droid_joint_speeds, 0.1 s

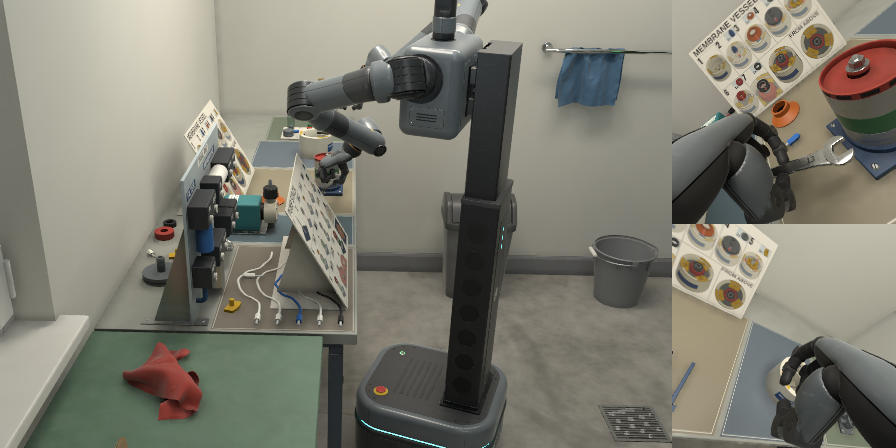R joints 18 116 -54 127 45 -20 66, 479 -420 222, 0 0 -100, 100 0 0, 7, tips 17 30 108, 25 63 109, 6 44 75, -13 40 67. L joints 75 19 -113 112 33 -91 146, 401 -53 73, 4 0 -100, -94 -34 -4, 2, tips 17 -32 107, 25 -56 109, 6 -45 63, -13 -42 57. Torso joints 755. Base. Camera -447 2035 949, 34 -85 -41, -93 -37 1

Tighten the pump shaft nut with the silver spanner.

[0.00, 0.01, 0.01, 0.01, 0.04, -0.01, -0.03, 0.93, 0.000, 0.000, 0.000, 0.000, 0.000, 0.000, 0.000, 0.000, 0.000, 0.000, 0.000, 0.000, -0.14, -0.16, 0.61, 0.13, 0.69, -0.88, 0.62, 1.00, 0.000, 0.000, 0.000, 0.000, 0.000, 0.000, 0.000, 0.000, 0.000, 0.000, 0.000, 0.000, -0.007, 0.000, 0.000, 0.00]
